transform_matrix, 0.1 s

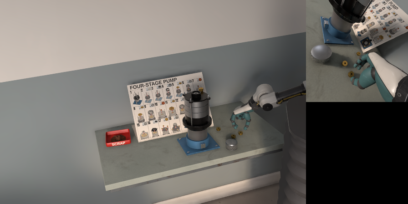R 311 -495 46, 0 0 -100, 97 -24 0, 31, tips 15 24 124, 24 70 125, 6 70 125, -10 40 66, -22 39 60. Base. Camera 247 947 880, 31 -85 -43, -95 -30 -9
matrix: 0.235 0.972 0.002 0.311 0.972 -0.235 -0.004 -0.495 -0.004 0.003 -1.000 0.046; gripper: 0.031; thumb: 0.015 0.024 0.124; index: 0.024 0.070 0.125; middle: 0.006 0.070 0.125; ring: -0.010 0.040 0.066; little: -0.022 0.039 0.060
base: 0.000 0.000 0.000

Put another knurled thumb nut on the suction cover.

matrix: 0.244 0.970 -0.002 0.310 0.970 -0.244 0.005 -0.495 0.005 -0.003 -1.000 0.026
